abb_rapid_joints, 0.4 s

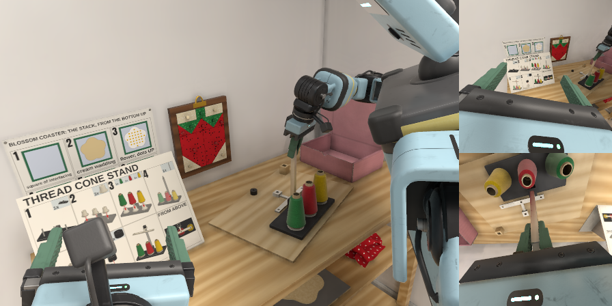R joints 99 63 -71 133 -104 97 -101, 412 -271 228, 25 -5 -97, 21 98 0, 14. L joints 13 51 50 118 118 -67 130, 405 425 418, 72 -70 -7, -68 -68 -27, 110. Torso joints 451. Base. Camera 155 604 633, 45 -80 -40, -89 -46 -8
T_ROB_R: MoveAbsJ [98.9,62.5,-71.4,132.9,-103.9,96.6,-100.5], vmax, fine, tool0;
T_ROB_R: g_MoveTo 13.7;
T_ROB_L: MoveAbsJ [13.1,51.2,50.1,118.3,117.7,-66.6,130.4], vmax, fine, tool0;
T_ROB_L: g_MoveTo 110.0;
Set_torso [450.6];
Set_base [0.0,0.0,0.0];

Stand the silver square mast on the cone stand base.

T_ROB_R: MoveAbsJ [98.7,62.5,-71.5,132.8,-104.1,96.5,-100.6], vmax, fine, tool0;
T_ROB_R: g_MoveTo 0.0;
